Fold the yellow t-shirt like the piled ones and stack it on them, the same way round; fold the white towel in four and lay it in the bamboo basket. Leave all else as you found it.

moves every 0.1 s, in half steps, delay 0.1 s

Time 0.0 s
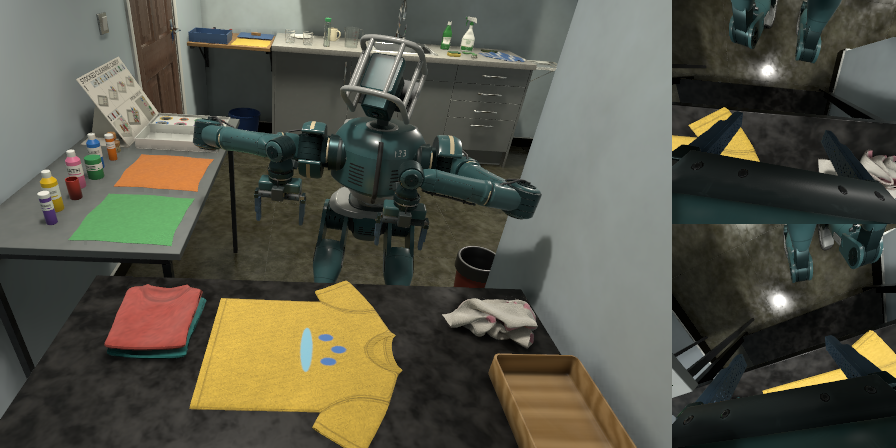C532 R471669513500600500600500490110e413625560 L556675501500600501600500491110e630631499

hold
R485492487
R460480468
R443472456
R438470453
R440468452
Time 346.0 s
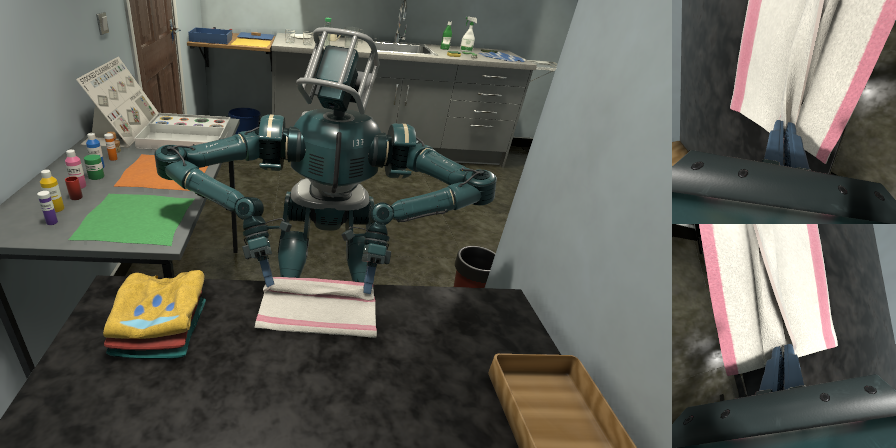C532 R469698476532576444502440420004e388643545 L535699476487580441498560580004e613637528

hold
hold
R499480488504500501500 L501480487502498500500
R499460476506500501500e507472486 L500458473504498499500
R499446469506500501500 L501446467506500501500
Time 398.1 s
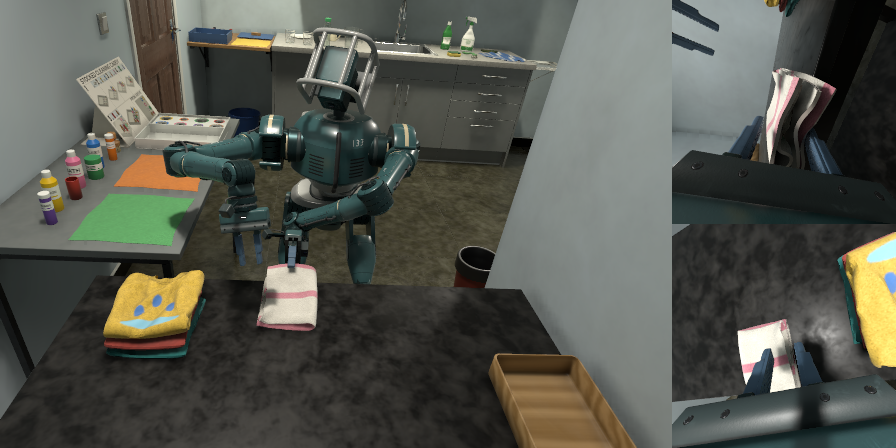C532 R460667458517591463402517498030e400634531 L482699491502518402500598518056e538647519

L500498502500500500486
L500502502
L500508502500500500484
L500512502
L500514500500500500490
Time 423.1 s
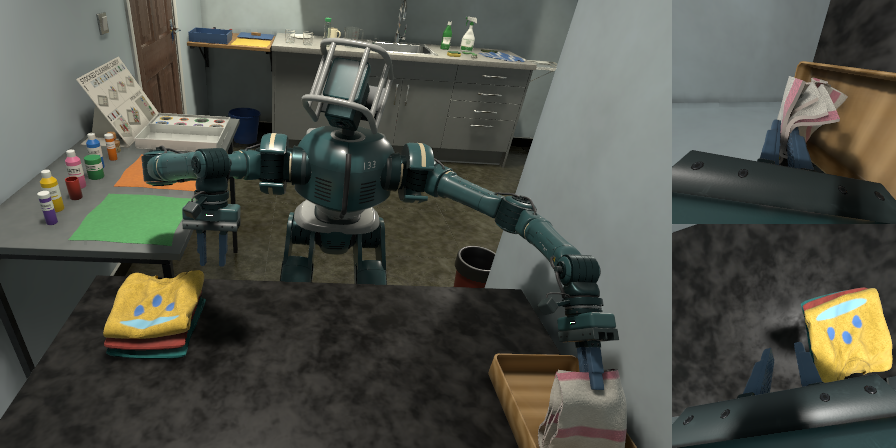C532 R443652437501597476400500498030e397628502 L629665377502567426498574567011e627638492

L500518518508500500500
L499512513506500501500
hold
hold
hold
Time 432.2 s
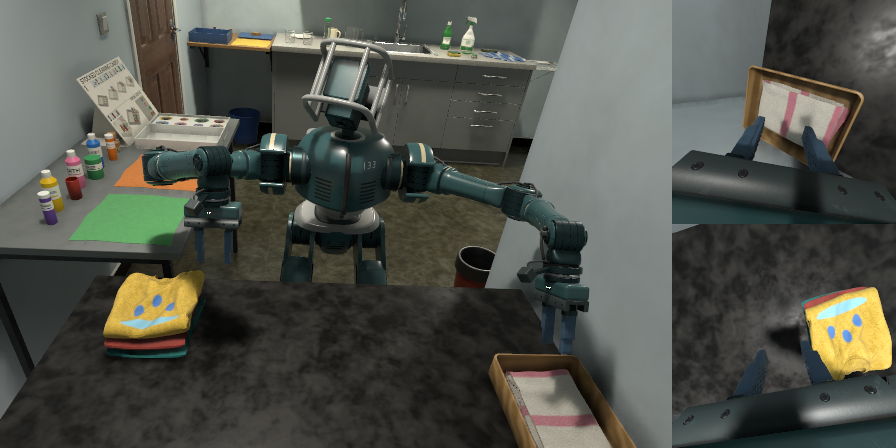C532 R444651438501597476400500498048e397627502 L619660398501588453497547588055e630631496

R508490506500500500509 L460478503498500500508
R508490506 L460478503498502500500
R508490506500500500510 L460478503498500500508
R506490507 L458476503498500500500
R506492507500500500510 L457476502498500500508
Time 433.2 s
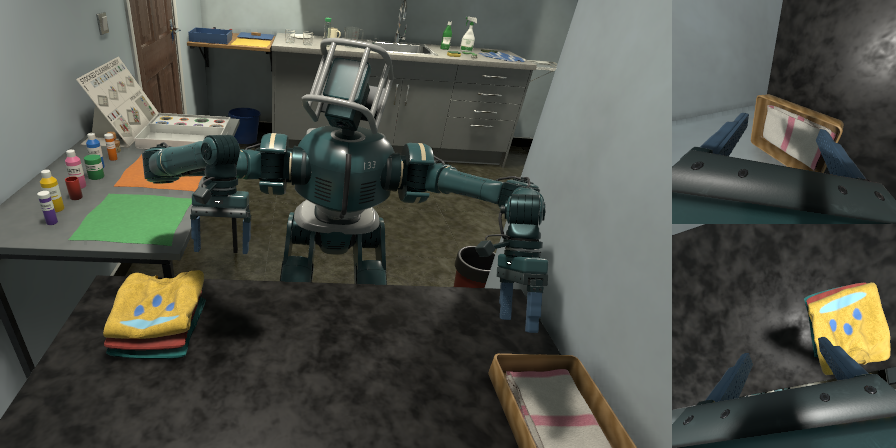C532 R447646441501597475400500498096e398625501 L596648400501586449498551586099e624625492

R508492506500500500509 L460478503498500500508
R506492507 L460476503
R506490507 L462478503498500500500
R503494505 L476488501
L490496500
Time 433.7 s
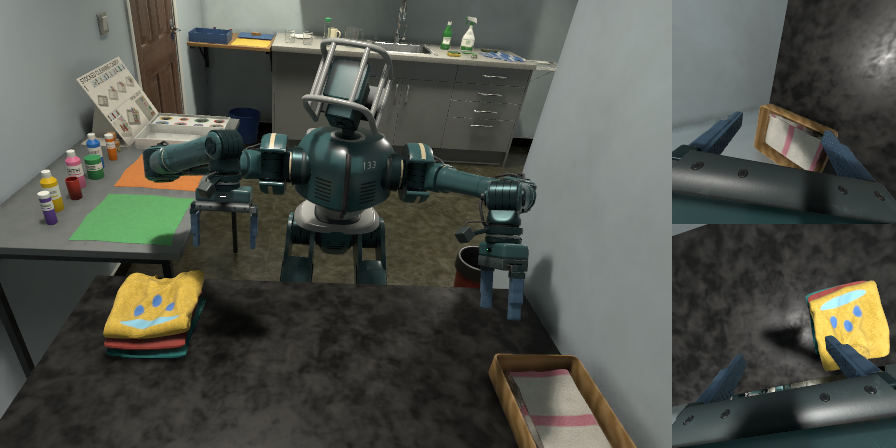C532 R449643443501597475400500498110e399624501 L585642400501585447497553585110e620622490

hold
hold
hold
hold
hold
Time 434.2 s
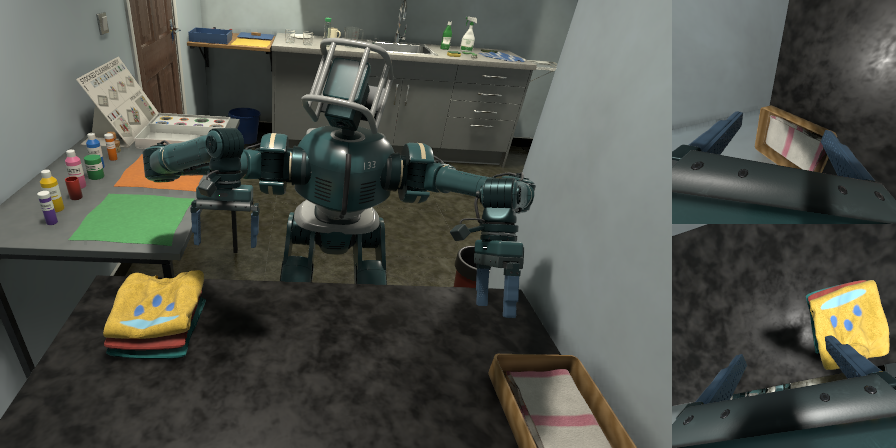C532 R449643443501597475400500498110e399624501 L585642400501585447497553585110e620622489

hold
hold
hold
hold
hold
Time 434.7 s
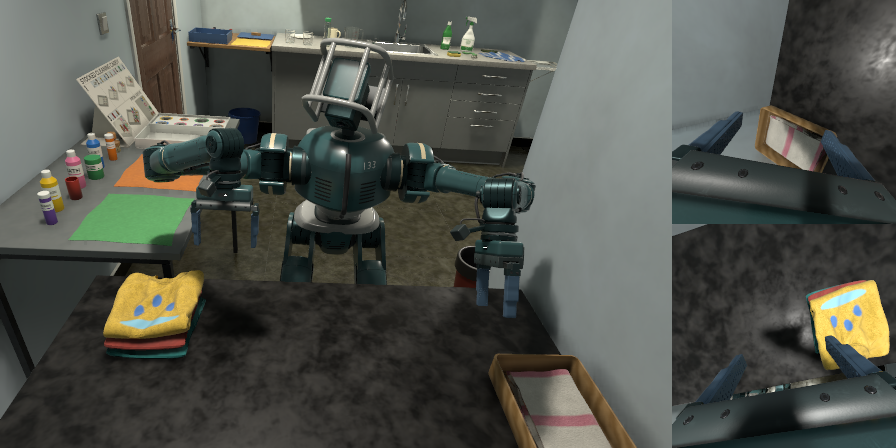C532 R449643443501597475400500498110e399624501 L585642400501585447497553585110e620622489

done
